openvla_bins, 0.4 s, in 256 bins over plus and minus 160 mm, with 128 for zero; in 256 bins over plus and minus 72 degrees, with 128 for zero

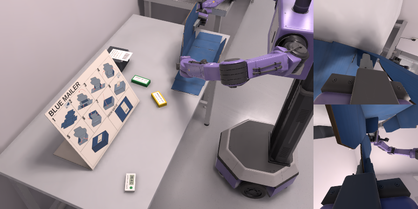R 197 -426 1695, -41 66 -63, 91 35 -23, 7. L 136 -210 1616, -5 -21 98, -5 -98 -21, 0. Base. Camera 1060, 0 -70 -72

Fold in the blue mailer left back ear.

128 128 128 128 128 128 0 119 168 68 116 137 140 0 128 128 128
